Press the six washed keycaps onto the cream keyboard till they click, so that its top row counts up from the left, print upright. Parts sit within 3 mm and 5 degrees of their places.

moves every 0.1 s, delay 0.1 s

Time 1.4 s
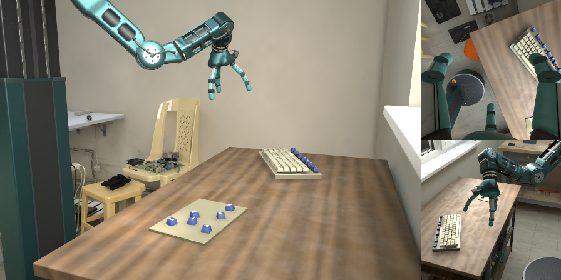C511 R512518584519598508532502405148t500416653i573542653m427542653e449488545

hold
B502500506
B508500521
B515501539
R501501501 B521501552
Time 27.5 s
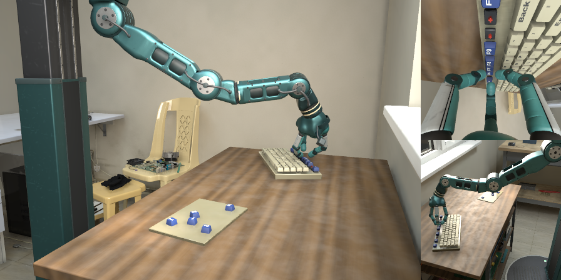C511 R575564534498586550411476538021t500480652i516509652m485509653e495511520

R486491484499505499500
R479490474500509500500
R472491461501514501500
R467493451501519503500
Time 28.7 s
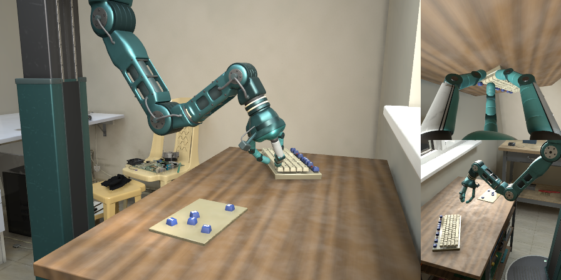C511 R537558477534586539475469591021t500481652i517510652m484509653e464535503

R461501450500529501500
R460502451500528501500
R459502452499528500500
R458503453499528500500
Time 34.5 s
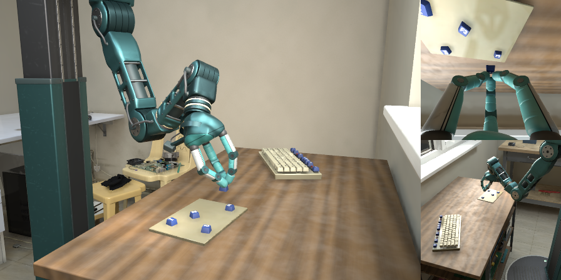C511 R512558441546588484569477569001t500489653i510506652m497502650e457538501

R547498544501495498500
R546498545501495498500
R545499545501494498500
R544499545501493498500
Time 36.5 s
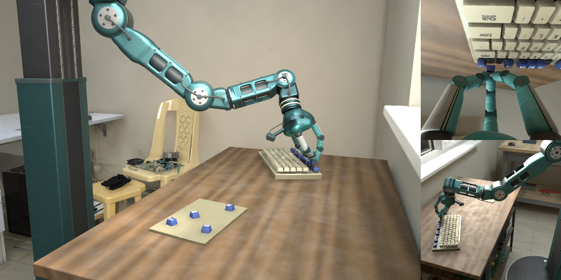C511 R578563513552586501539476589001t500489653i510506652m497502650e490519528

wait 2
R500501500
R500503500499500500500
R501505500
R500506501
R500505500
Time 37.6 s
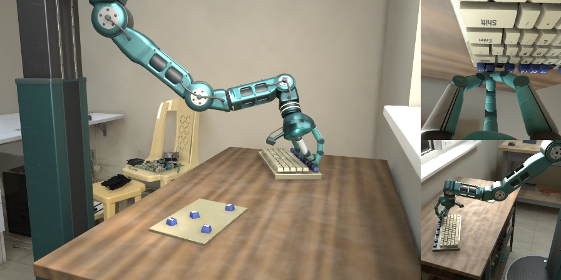C511 R578566513552586500539477589001t500489653i510506652m497502650e489520528

R500502500
hold
hold
hold
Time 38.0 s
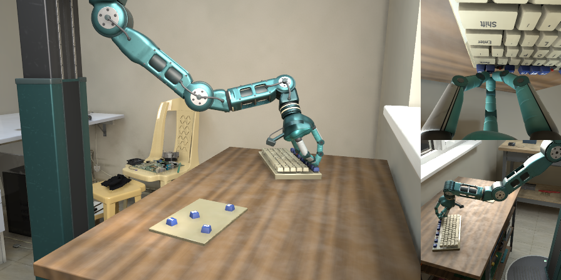C511 R578567513552586500539477589001t500489653i510506652m497502650e489520528

R500502500
R499504500
R499505500
R499506500
hold
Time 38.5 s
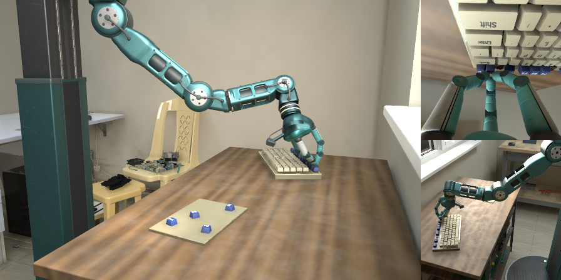C511 R578567513552585500539476589001t500489653i510506652m497502650e489520528

R499507500
hold
R498506500
hold
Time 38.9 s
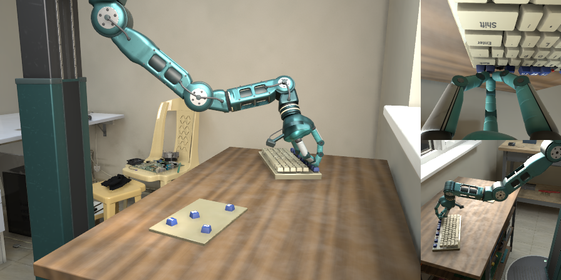C511 R578567513552585500539476589001t500489653i510506652m497502650e489520528

hold
R499504500t500507496i491495495m504498497
R499503500t500502498i497498498m497502500
R499501500t500495500i503502500m489506502
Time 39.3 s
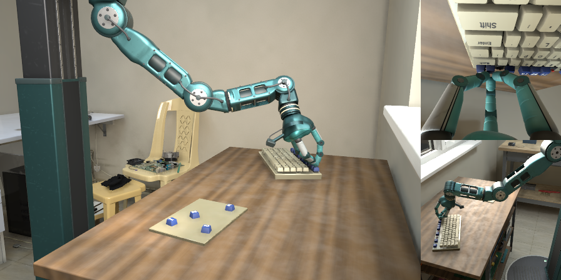C511 R578567513552585500539476589002t500489652i510506652m497502650e489520528

R499498499t500493500i506503500m487507502
R499494499t500492501i507504501m490506502
R499491499t500492501i504502500
R498491499501504503500t500495501
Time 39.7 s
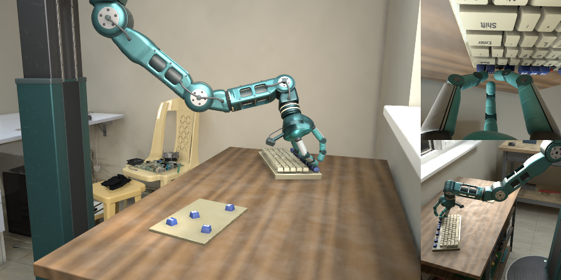C511 R577566513551586500539477589019t500482652i516509652m485509652e489520528

R497492497502508507500t500500501
R494491492503515508500t500502500
R492491486503522508500i500500501
R490493478503529505500
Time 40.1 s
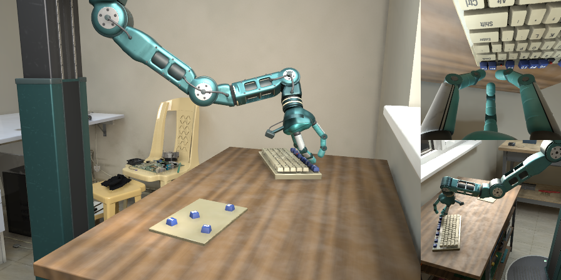C511 R575562510543590495555478580021t500480653i516509652m484509652e495512527

R490494470502534501500
R490497465500536498500
R489500464499537495500
R488502463498537493500
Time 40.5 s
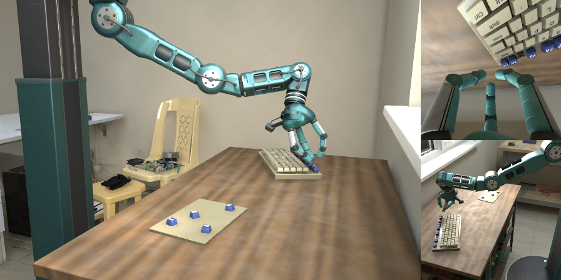C511 R571560496536590477587477543021t500481653i516509653m484509652e500504522

R487502462497536493500
R484502462497536492500
R482502463497536492500
R478502464497536493500
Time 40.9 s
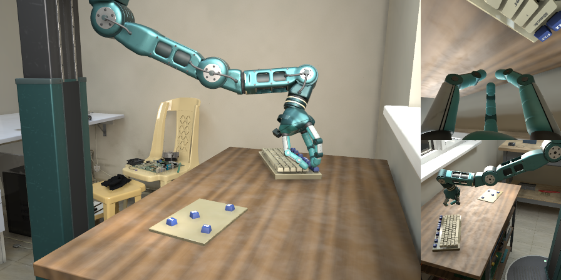C511 R564561480527585455594466494021t500481653i516509653m484509652e500502514

R477501465497536493500
R474502466497536493500
R472501468497536494500
R468501470498537496500
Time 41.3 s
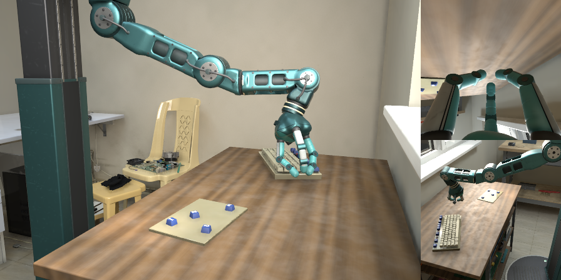C511 R553562464508581442574456449021t500481653i516509653m484509652e498501506

R466500471498537496500
R465500473498537497500
R463500476499537498500
R463499478499537498500
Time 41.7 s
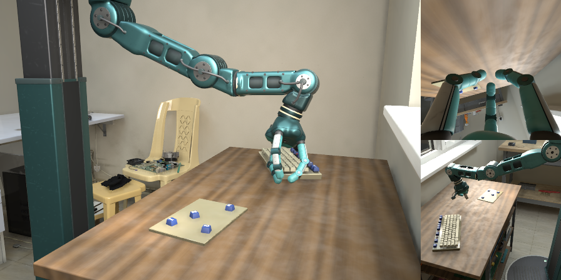C511 R538562452479580443534451420021t500481653i516509653m484509652e495500496

R462500480500537499500
R462499481500537500500
R462498482501537500500
R462499485501537500500
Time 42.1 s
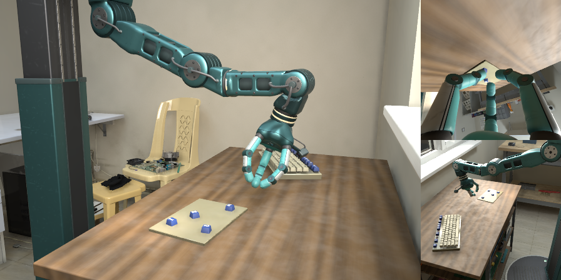C511 R521562444453580462486451414021t500481653i516509653m484509652e489500485

R462499486502536501500
R464499487503536501500
R466499487503537500500
R468501487503537499500
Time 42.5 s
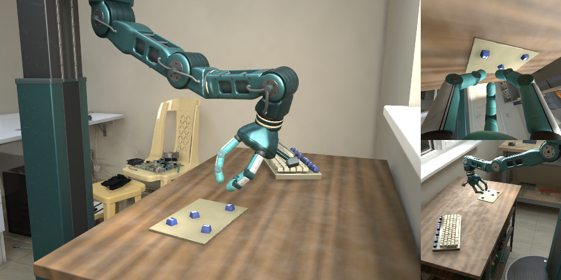C511 R505561439441580495443454432021t500481653i516509653m484509652e480500474

R469502487503536498500
R473504486504535496500
R478506487504534493500
R484507488504528491500
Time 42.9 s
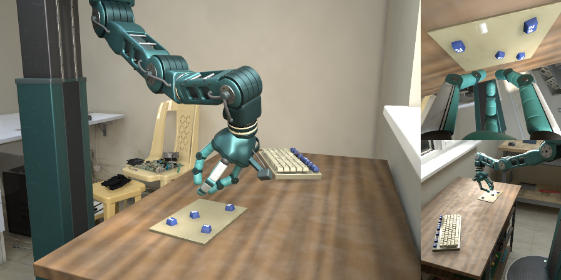C511 R493563434451582530414460469021t500481653i516509653m484509652e466504465

R489508490503521491500
R493507492502514492500
R496505495501508494500
hold
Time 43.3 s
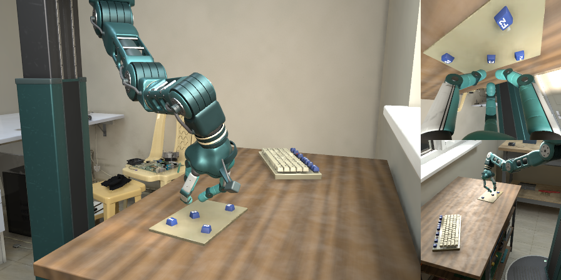C511 R489566431473585544404472494021t500481653i516509653m484509652e458508463

R500501500500501499500
hold
R500500500
hold
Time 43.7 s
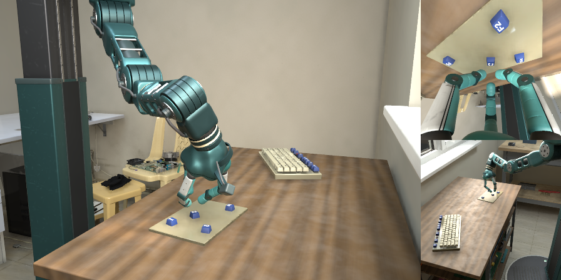C511 R489566430475586545404474496021t500481653i516509653m484509652e457508463

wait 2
R500502500
R500505500
R500508500
R500510500
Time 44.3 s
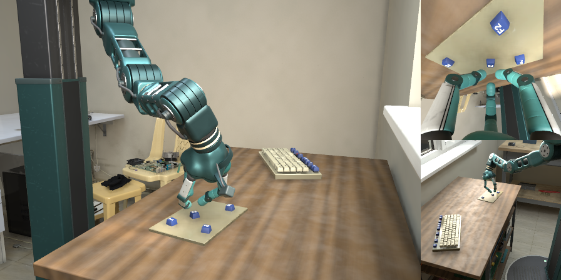C511 R489568430475586545404474496021t500481653i516509653m484509652e457508462

R500509500
R500507499
hold
R500501500
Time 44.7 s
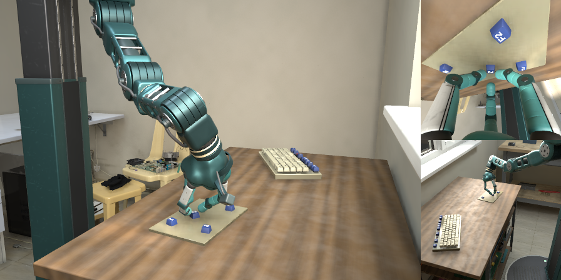C511 R489571430475586545404474496021t500481653i516509653m484509652e458506462

hold
Rt500505500i495497500m504498500
hold
Rt500505500i495497499m504498500
Rt500505500i495497499m504498500
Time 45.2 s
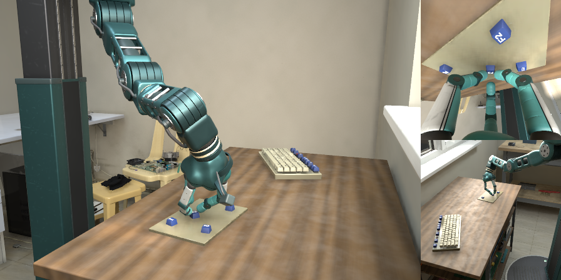C511 R489571430475586545404474496013t500485653i512507653m487508652e458506462

Rt500505500i495497500m504498500
Rt500505500m504498500
Rt500500499i500500499m504497500
Rt500500499i500500499m504497500
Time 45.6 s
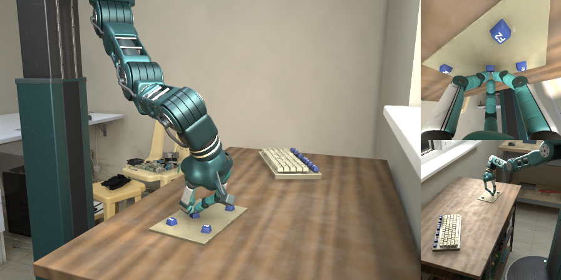C511 R489571430475586545404474496006t500488654i510506654m490505653e458506462

Rm505497500
Rt500505499i494497498m503498498
Rt500508497i490494495m506497495
Rt500511495i486492493m508495493
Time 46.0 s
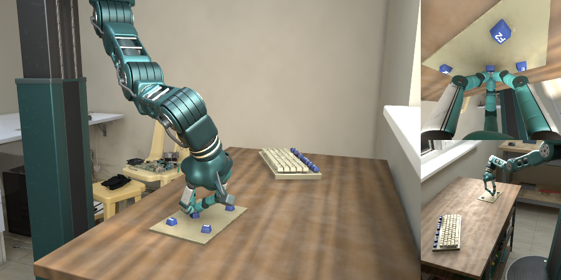C511 R489571430475586545404474496002t500488653i510506653m495503651e458506462

R500499500
R500497500
R500494500
R500491501
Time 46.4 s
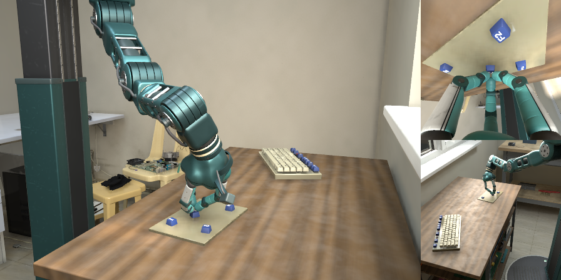C511 R489570430475586545404474496001t500489653i510506654m497502650e457507462

R500489501
R500488500
R500491500
R500496500
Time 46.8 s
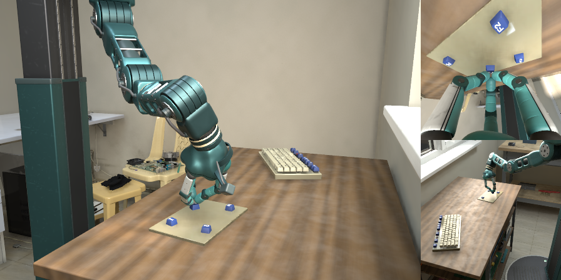C511 R489566430475586545404474496001t500489653i510506654m497502650e457508463

hold
hold
R501498502500498502500
R502496504499495505500
R505494507499490508500
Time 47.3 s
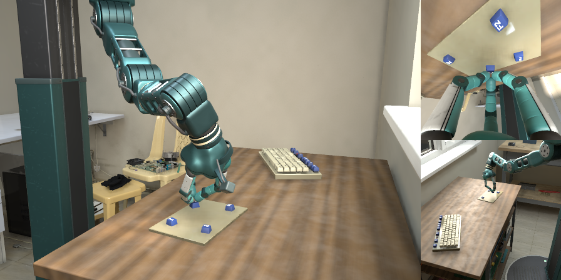C511 R489565431474585545404473495001t500489653i510506654m497502650e458508463

R509492511498484510500
R515492515497477511500
R520494518497471511500
R525496519496467508500
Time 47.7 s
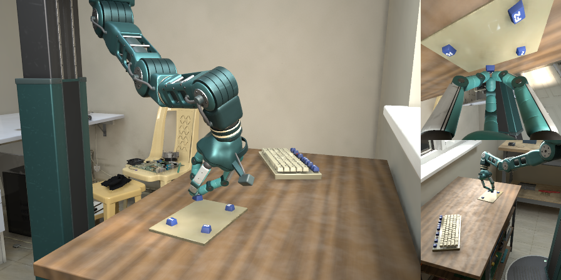C511 R493562435450581530414458470001t500489653i510506654m497502650e471502467

R530498519496465505500
R533500520497464504500
R535500520497465503500
R537500522497465501500
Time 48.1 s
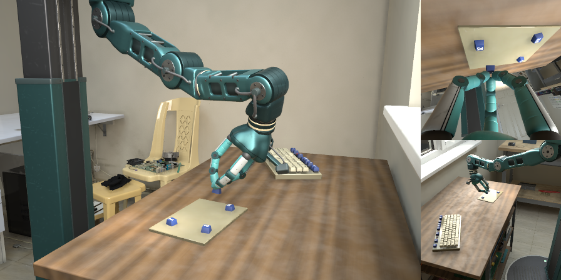C511 R506561443436577495444449434001t500489653i510506654m497502650e485499478

R539501523498464500500
R540501524498464500500
R541499525498465500500
R542499528499465500500
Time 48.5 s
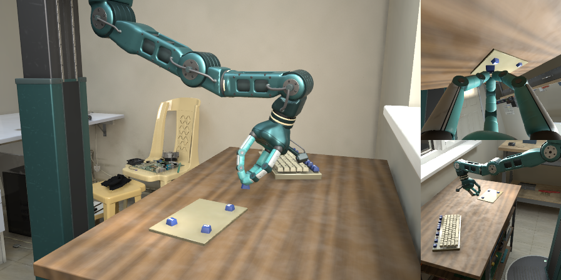C511 R523561452448576460485446417001t500489653i510506654m497502650e494500493

R542498529499464500500
R542497532499464501500
R541497535500464502500
R540496538500464502500
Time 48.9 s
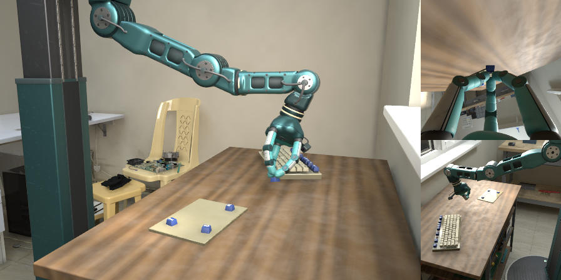C511 R542560464475575438530445422001t500489653i510506654m497502650e500499507

R538496540500464503500
R535496543500465504500
R533495545500465505500
R530496547501465506500
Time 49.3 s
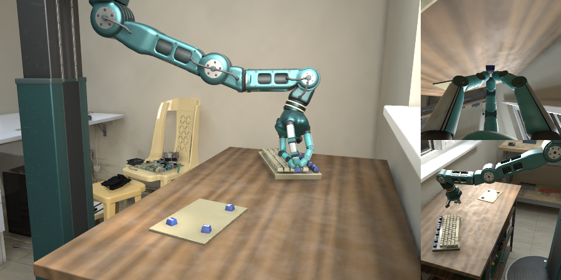C511 R559558482506574433568448448001t500489653i510506654m497502650e502499521

R527496549501465506500
R523496550500465507500
R519497551500465509500
R515499552501465510500
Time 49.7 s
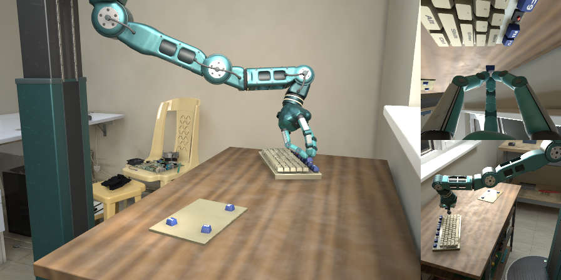C511 R570557504531576444590457491001t500489653i510506654m497502650e503499533

R511500553501466510500
R506502552501466511500
R503504551501466511500
R500505549501466511500
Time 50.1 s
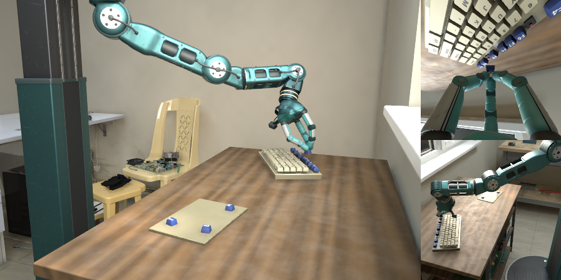C511 R575557527542583464588471537001t500489653i510506654m497502650e501500543

R498506547502465510500
R498507544503466507500
R499508539503468504500
R503506530503473498500
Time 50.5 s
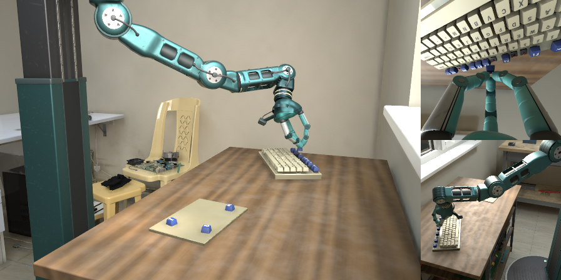C511 R574560547544589488562479575001t500489653i510506654m497502650e496506549

R506505520503479494500
R505506510503487493500
R503505505502493494500
hold
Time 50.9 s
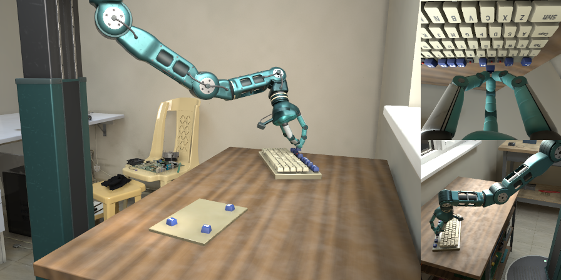C511 R576562555551586504538473588001t500489653i510506654m497502650e490515549

R501501501501499498500
hold
hold
hold
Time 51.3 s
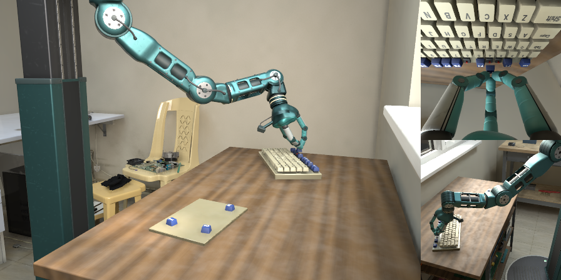C511 R576563556553585506536471589001t500489653i510506654m497502650e490516548

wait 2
R499501499500500501500
R499503499
R500505499
R500506499
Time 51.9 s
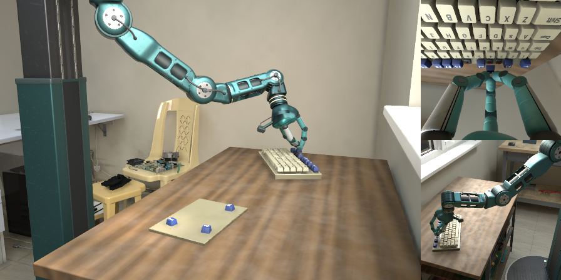C511 R576564555552585506536471589001t500489653i510506654m497502650e490516548

R499505499
R499504500
R500503500
R501503500
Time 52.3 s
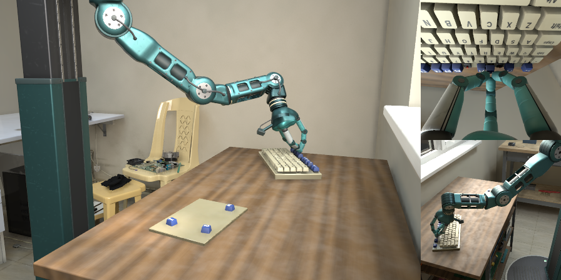C511 R576566555552585506536471589000t500489653i510506654m497502650e489516548

hold
R500502500t500507496i490494493m505497497
Rt500508496i489494493m506496497
Rt500507497i490494494m505497498
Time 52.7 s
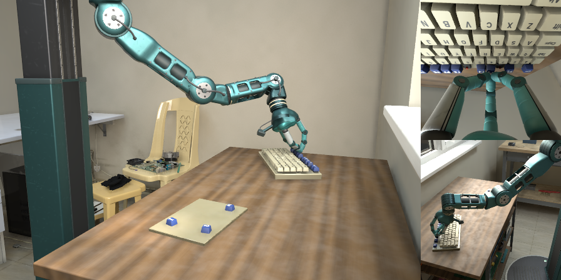C511 R576566555552585506536471589000t500491652i508504653m496502650e489516548

Rt500508496i489494493m506496496
Rt500501501i498499500m498501503
Rt500504501i496498500m500500503
Rt500503500i498499500m499501502
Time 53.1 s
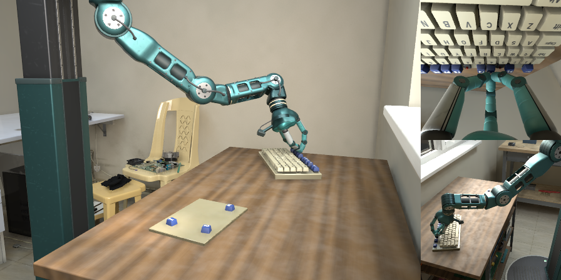C511 R576566555553585506536471589000t500491652i508504653m496503650e489516548

Rt500502498i496498497m501499498
R500502500t500499498i499499497m499501498
R500501500t500494499i504503499m494504500
R499499500t500490500i508505500m491505501
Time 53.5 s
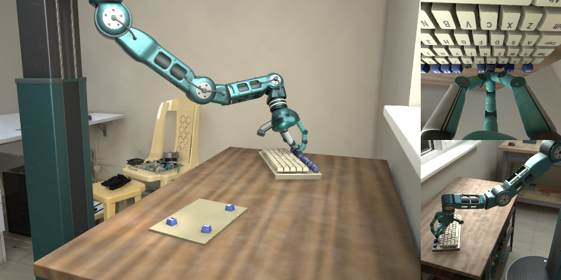C511 R576566555552585506536471589000t500491653i508504653m493504652e489516548

R499497500t500490501m492505501
R500494499i506503500
R500491499
R501489500500496499500
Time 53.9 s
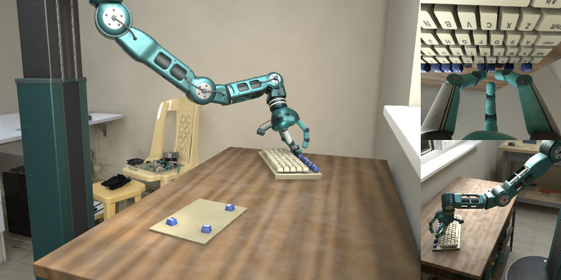C511 R576565555552585506536471589020t500481653i515509652m484509653e489516548

R502489500500491500500
R503489500500485501500t500501500
R503490500500479502500
R502494500499473503500
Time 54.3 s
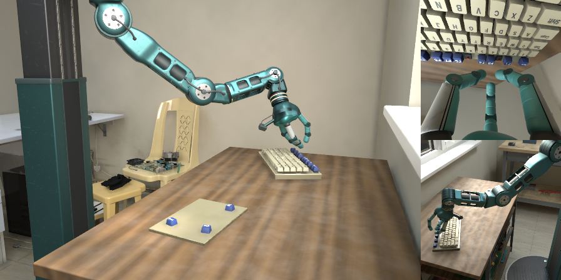C511 R577560555551585513525471592021t500481653i516509652m484509653e489517546

R501497500499468504500
R499499500499466504500
R499500500499466502500
R499500500499466500500
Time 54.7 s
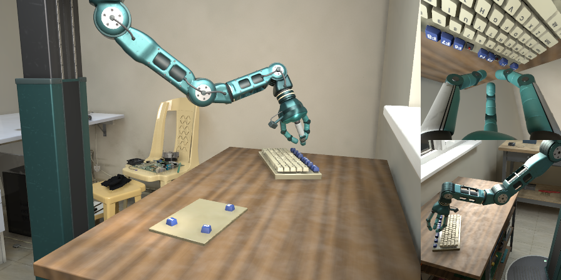C511 R577559556533588533478473594021t500482653i516509652m484509653e490517540

R499500500498465499500
R499502499498466498500
R499504499498469497500
R499507499500475497500
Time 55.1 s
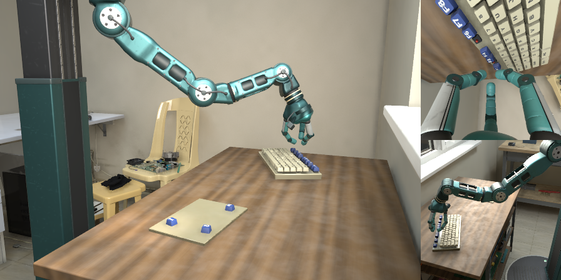C511 R576559556517589543439475575021t500482653i516509652m484509653e491517537

R499509499503480498500
R499508499505488499500
R501504500505495500500
R501501500503499500500
